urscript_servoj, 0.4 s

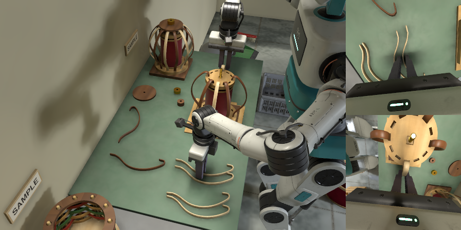R joints 110 31 -105 118 -77 79 2, 363 -98 162, 0 -2 -100, 99 -15 0, 11. L joints 90 57 -112 108 -97 69 -144, 418 282 13, 0 0 -100, -28 -96 0, 16. Torso joints 366. Base. Camera 412 1019 958, 10 -73 -68, -99 -13 -1
servoj([1.9139, 0.5393, -1.8363, 2.0627, -1.3486, 1.3813, 0.0379]) # right
rq_move(233) # right
servoj([1.5716, 0.9980, -1.9623, 1.8901, -1.6952, 1.1999, -2.5065]) # left
rq_move(224) # left
set_torso([0.366])
set_base([0.000, 0.000, 0.0000])

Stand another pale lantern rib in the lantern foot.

servoj([1.9154, 0.5417, -1.8352, 2.0637, -1.3465, 1.3829, 0.0364]) # right
rq_move(199) # right
servoj([1.5787, 1.0013, -1.9588, 1.8947, -1.6898, 1.2080, -2.5074]) # left
rq_move(255) # left
